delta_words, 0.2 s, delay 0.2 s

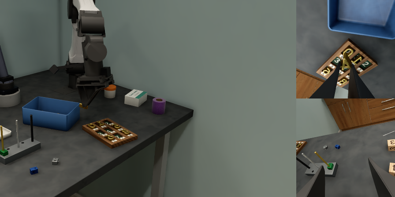R -456 432 791, 91 36 -22, -30 19 -94, 75. L -165 456 1063, 15 98 -13, 30 8 95, 18. Camera 553, 3 37 93, 100 -8 0

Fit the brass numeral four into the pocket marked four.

L right 53 down 12 near 17 tipnear 3 cw 21 tipright 4 close 10
